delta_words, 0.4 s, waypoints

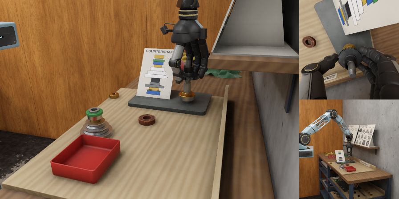R 122 242 847, 2 100 3, 67 -4 75, 69, tips 0 -44 176, 30 35 177, 0 48 178, -30 39 178. Camera 373, -1 37 93, 100 2 0

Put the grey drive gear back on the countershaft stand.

R left 1 down 19 tipaway 0 close 15t500518496i500495499m500483498r500491499
